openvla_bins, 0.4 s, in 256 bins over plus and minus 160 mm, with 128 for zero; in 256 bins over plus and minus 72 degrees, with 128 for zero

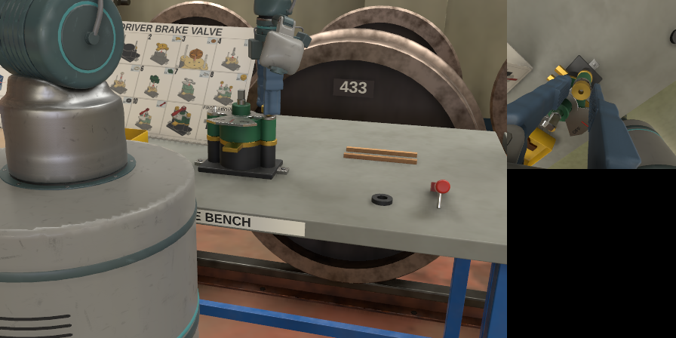R 35 -121 1126, -1 94 34, 23 33 -91, 35. Camera 1251, 1 -94 -33

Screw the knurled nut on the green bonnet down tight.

131 128 132 129 93 115 44
